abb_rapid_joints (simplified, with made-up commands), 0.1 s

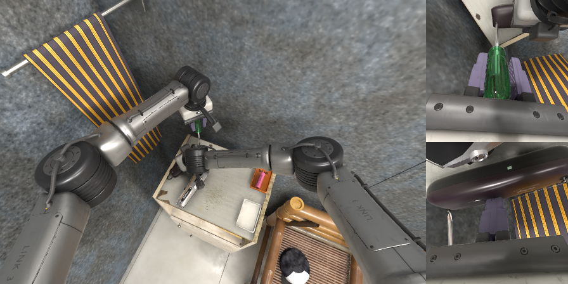R joints 65 12 -103 76 34 -48 67, 588 30 53, 53 24 -82, -41 91 0, 0. L joints 76 1 -84 53 75 -86 68, 629 -29 202, 0 0 -100, -29 96 0, 28. Torso joints 534. Base. Head -10 60. Camera 226 -12 767, 49 -9 -87, -17 -98 0
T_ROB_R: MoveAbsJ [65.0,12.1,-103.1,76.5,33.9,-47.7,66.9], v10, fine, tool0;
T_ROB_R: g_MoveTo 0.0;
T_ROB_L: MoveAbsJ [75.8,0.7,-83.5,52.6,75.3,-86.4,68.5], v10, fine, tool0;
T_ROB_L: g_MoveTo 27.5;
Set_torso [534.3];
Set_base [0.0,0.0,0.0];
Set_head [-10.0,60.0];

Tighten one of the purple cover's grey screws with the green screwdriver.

T_ROB_R: MoveAbsJ [64.8,12.0,-103.2,76.2,33.8,-47.6,66.9], v20, fine, tool0;
T_ROB_L: MoveAbsJ [75.0,0.9,-82.1,53.3,73.8,-86.9,97.1], v60, fine, tool0;
T_ROB_L: g_MoveTo 0.0;
